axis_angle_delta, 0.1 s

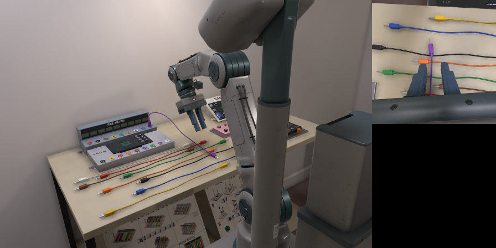R 478 -91 110, -49 -6 -87, -15 99 1, 22. Base. Camera -393 517 570, 78 -49 -39, -55 -84 -5

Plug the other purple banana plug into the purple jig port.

position: -2.6 -0.9 -2.6; rotation: -0.15 0.98 0.11 8.8
